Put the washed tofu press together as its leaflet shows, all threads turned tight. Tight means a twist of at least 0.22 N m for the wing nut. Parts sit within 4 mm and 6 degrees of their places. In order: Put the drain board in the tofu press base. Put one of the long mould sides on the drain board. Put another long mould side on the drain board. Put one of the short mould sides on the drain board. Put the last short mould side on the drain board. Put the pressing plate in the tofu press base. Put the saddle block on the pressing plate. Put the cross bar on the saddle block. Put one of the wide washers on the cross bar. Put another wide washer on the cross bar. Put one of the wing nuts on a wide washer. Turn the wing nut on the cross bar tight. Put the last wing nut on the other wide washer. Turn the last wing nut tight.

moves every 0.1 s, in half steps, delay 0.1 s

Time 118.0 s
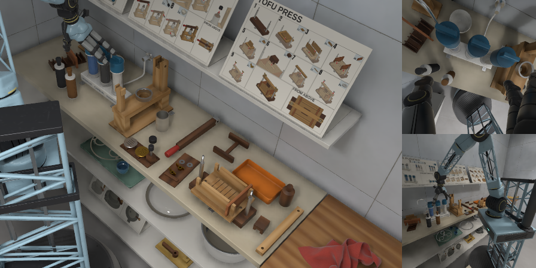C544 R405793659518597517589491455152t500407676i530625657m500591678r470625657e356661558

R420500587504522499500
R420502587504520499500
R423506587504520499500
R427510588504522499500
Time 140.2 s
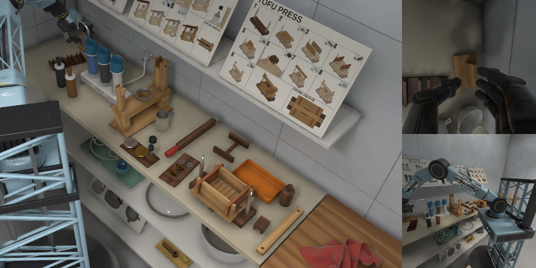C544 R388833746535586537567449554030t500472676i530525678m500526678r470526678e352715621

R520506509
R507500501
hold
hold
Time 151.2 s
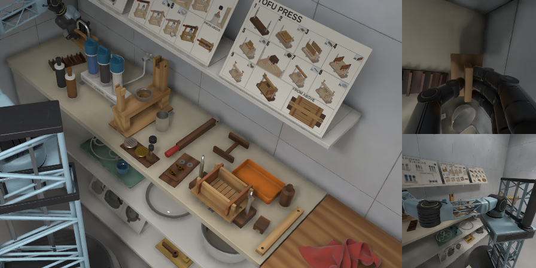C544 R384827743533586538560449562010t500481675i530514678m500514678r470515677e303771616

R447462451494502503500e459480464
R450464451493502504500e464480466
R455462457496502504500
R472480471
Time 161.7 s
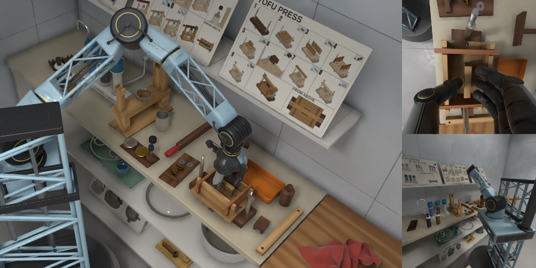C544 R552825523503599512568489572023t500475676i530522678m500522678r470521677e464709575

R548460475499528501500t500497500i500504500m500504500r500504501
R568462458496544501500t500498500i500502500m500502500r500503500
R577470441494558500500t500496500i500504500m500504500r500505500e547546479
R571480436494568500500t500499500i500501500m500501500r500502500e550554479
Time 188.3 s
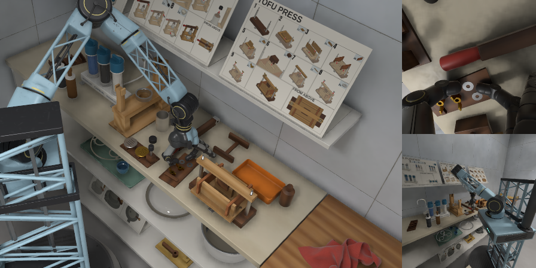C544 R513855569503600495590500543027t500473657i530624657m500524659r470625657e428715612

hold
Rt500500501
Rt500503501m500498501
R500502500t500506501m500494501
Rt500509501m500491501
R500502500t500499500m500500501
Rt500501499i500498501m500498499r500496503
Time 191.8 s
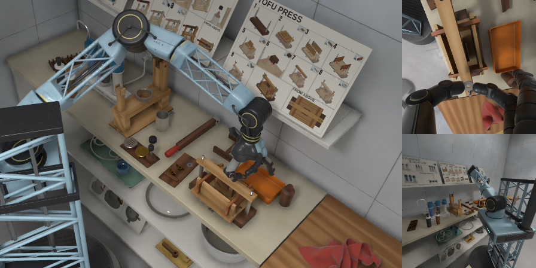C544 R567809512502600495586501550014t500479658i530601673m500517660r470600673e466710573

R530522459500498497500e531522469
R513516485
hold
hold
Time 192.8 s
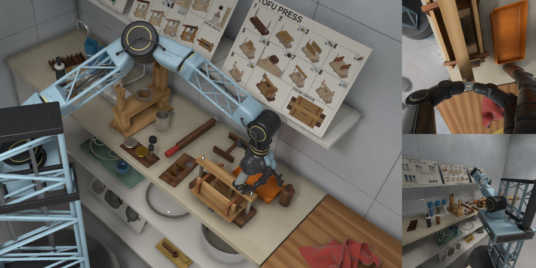C544 R572813505503600495586500551014t500479658i530601673m500517660r470600673e474715566

R501512499
R501516499
R500516500
R497516500
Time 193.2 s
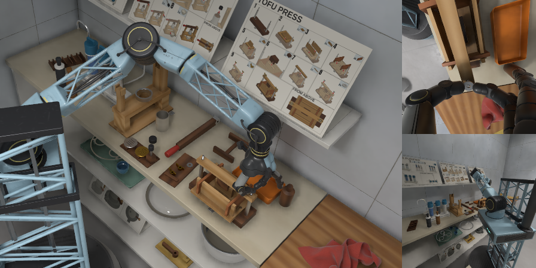C544 R573815505503600495586500551014t500479658i530601673m500517660r470600673e475716566

R499518499
R500518500
R500518500
hold
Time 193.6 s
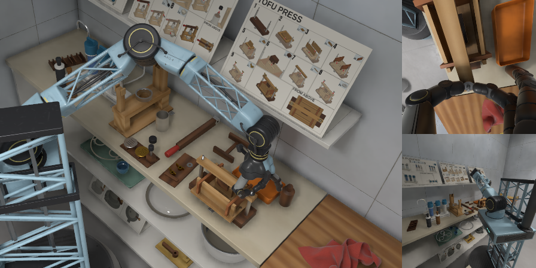C544 R573819505503600495586500551014t500479658i530601673m500517660r470600673e475717566

R499504499
hold
hold
R500500500
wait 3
Rt500502499m500497499
Rt500501500m500499500
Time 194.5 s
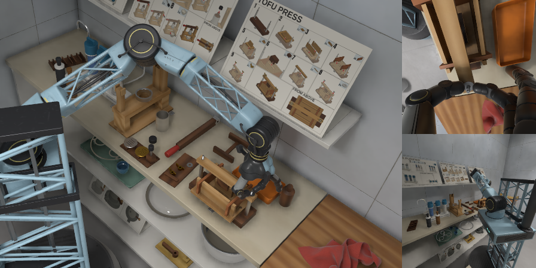C544 R573819505503600495586500551014t500479658i530601673m500517660r470600673e476718566

Rt500499500m500501500
hold
Rt500498500m500502500
Rt500498500m500502500
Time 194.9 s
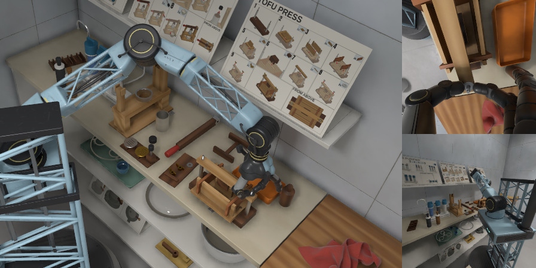C544 R573819505503600495586500551015t500479657i530601673m500518660r470600673e476718566

Rt500496500m500503500
Rt500496500
Rt500496500
hold
R500492500t500498501
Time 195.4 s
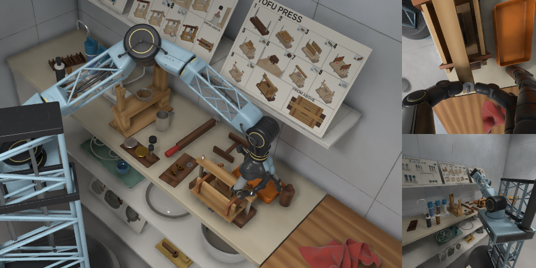C544 R573819505503600495586500551022t500475657i530601673m500521660r470600673e476718566

R499476499t500500501
R496462501t500501500i500505497r500506497
R490460507t500502500i500514492m500501500r500513492
R479466521500504500500t500499500i500516490m500503500r500515491
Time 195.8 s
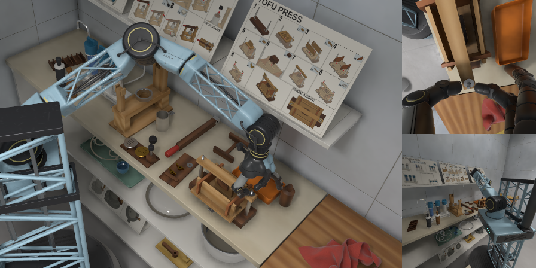C544 R572815505503600495586500551023t500474658i530602673m500521660r470601673e474716565

R457472542500508500500i500515490r500514491e460474539
R437478562500512500500i500511491m500503500r500511493e441468557
R424484571500514500500r500509493e429464564
R419490574500516500500r500506495e424466566
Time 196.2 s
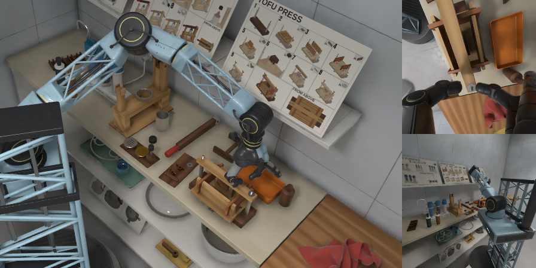C544 R565810512503600495588499547026t500474658i530621661m500524660r470618662e466710572

R419492577500516500500i500505496e420468564
R417496581500516500500i500505496r500502498e419474563
R419502580499516501500
R421508580499518501500i500501499
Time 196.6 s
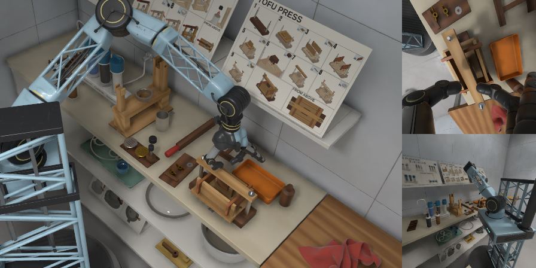C544 R548808527504600495593498537027t500473658i530624658m500525660r470624658e450702585

R427518580500518500500i500501499e426494556
R431528579500518500500e432504556
R437544576500516500500e443514553
R447556572499514501500e453522549
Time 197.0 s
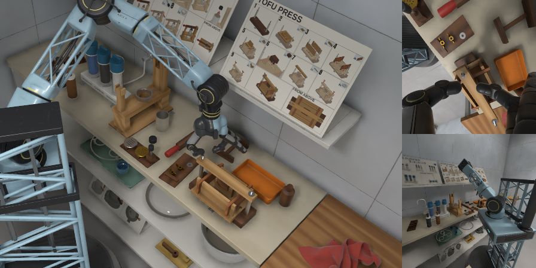C544 R533811543504600495597497525028t500473658i530623658m500525660r470624657e434701596

R457572567500514500500e467534549
R467580563499516501500
R477586556497522500500
R484584547496526501500
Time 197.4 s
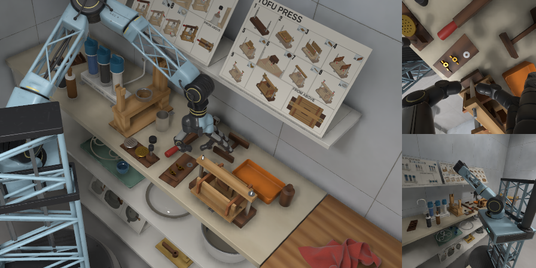C544 R524825557503600493599498514028t500473658i530623658m500525660r470624657e427707607

R491578534497530503500e507568541
R496566524497530503500
R498554516499524501500
R500538508499514501500
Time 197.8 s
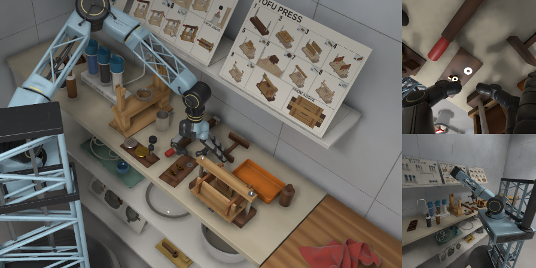C544 R522841565500599490600500494028t500473658i530623658m500525660r470624657e428720615

R499520501
hold
R500498500501500499500
hold
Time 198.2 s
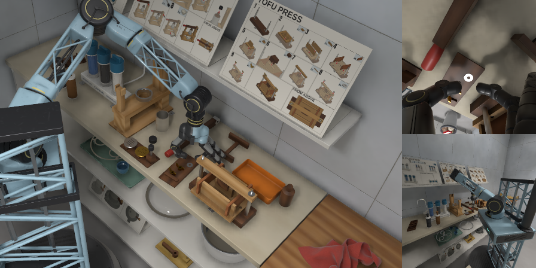C544 R522846566498599489599500488028t500473658i530623658m500525660r470624657e429724616

hold
hold
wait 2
R499514499
R499528499
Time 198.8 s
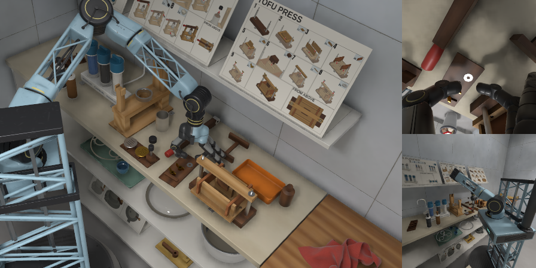C544 R522846566499599490599500488028t500473658i530623658m500525660r470624657e429724616

R499538499e511522506
R500536500e510520507
R500528500e508518506
R499522499e506510503
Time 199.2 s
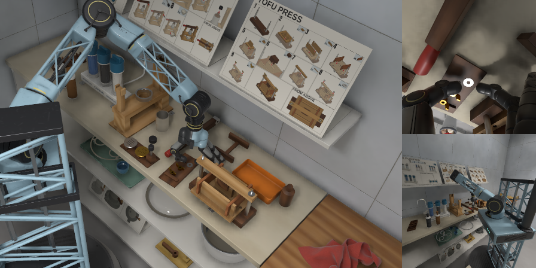C544 R522853566499599489599500488028t500473658i530623658m500525660r470624657e432728617

Re503506500
R499504501
Rm500500501
hold
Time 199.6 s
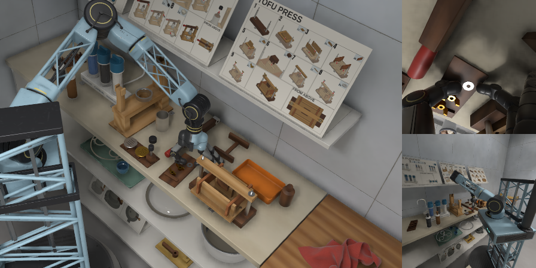C544 R522855566499599489599500488027t500474657i530623658m500524659r470624657e432729617

hold
Rt500503501m500498501
Rt500506501m500494501
R500502500t500509501m500491501
Rt500499500i500501499m500500501
Rt500501499i500499500m500498499r500497503
R499502501t500501499i500495504m500497498r500493506
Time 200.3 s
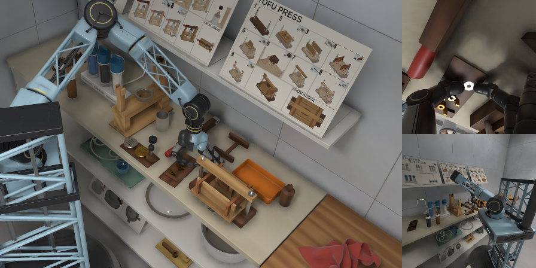C544 R522854566499599490599500488016t500479658i530623658m500519660r470624657e432729617

Rt500502499i500493506r500493506
Ri500495504r500492506
Rt500502499i500496503m500496499r500492506
Ri500495503r500492506
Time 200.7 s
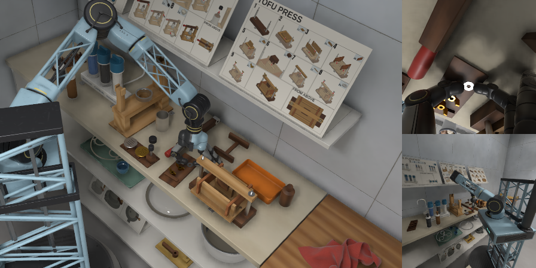C544 R522855566499599490599500488016t500479657i530617664m500519659r470618663e432729617

Ri500495504r500492505
R500498500t500503499i500494504r500492505
R499486501500498500500i500492505r500494504
R497472503500496500500i500495504r500493504
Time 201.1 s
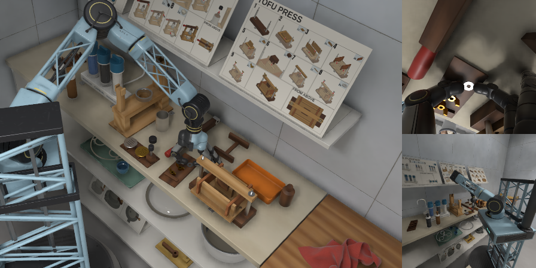C544 R522854566499599490599499488016t500479657i530615665m500519660r470608670e432729617

R491460508500492500500i500494504m500495498
R484454515501486499500t500502500m500497499r500499500
R476446524503478497500i500503497r500503498e453452495
R470442527503472497500i500510493r500506496e446446494
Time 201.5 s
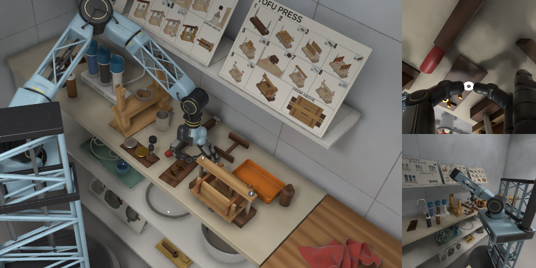C544 R520848567501600490600499493016t500479657i530605672m500519660r470601673e427723616

R473444518501474499500r500506497e453448490
R484446501501480499500i500510493r500505497e469452483
R500446477t500503499i500506496m500496499r500502499e489460477
R515440455500500500500i500503498m500496498r500498501e507468473
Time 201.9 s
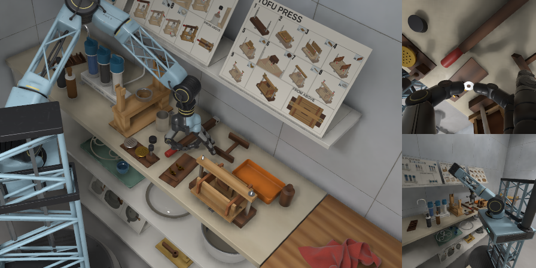C544 R515836571504600492599496511016t500479658i530612668m500519660r470608669e418712614

R530430439500506500500t500503498i500499500m500495498r500496502e520474472
R540424435499508501500i500499500m500496498r500497502e531480472
R546426433497510503500r500499500e541488471
R547434428496512504500m500495498e548496472
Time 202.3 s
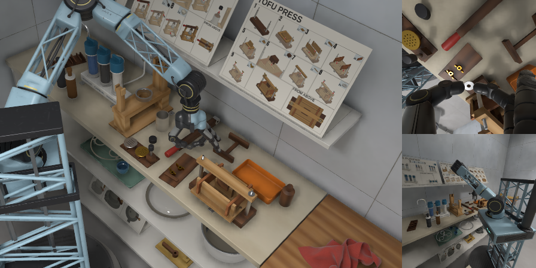C544 R520823561505600493600496509016t500479658i530611668m500519660r470606671e421706609

R545450428496512504500i500504497r500498501e553502474
R539466437497512503500t500503499e551506475
R527492454497508503500i500505496m500496498r500499501e541512485
R516508473499504501500t500502499i500506495r500502499e528514492
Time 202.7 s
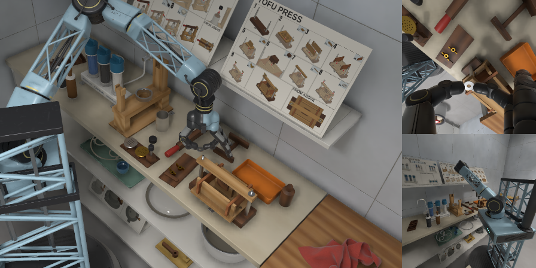C544 R529812547501600490600499501016t500479658i530608670m500519660r470605671e431705603

R506510489i500507495r500504498
Ri500508494r500504498
Rr500504498
hold
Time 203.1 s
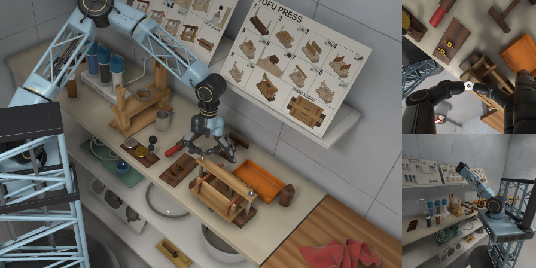C544 R531813543500599490600500499016t500479658i530611668m500519660r470608670e434707602

hold
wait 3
R500506500
R500514500
R500520500
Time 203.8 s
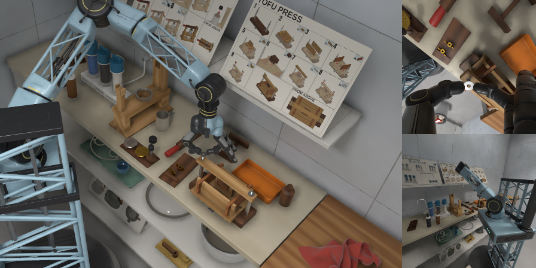C544 R531813543501599490600499499016t500479658i530611668m500519660r470610668e434707602

R500522500
R500522500
R500520500
R499512499
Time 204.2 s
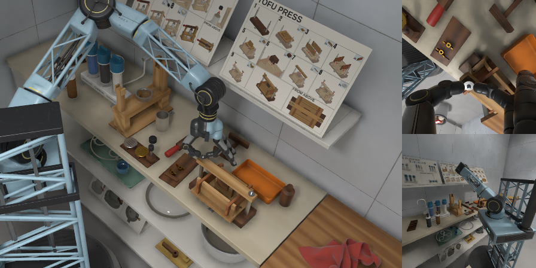C544 R531818543500599490600499499016t500479658i530611668m500519660r470610668e436708602

hold
hold
hold
Ri500504497m500497499
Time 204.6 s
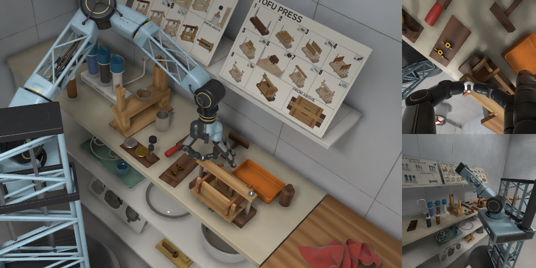C544 R531819543501599490600499499016t500479658i530611668m500519660r470610668e436709602

Rt500501500i500502499m500499500
Rt500499500i500501500m500501500
hold
Rt500498500i500499501m500502500
Rt500498500
Rt500497500m500503500
Rt500497500m500502500
Rt500497500
Rt500499500
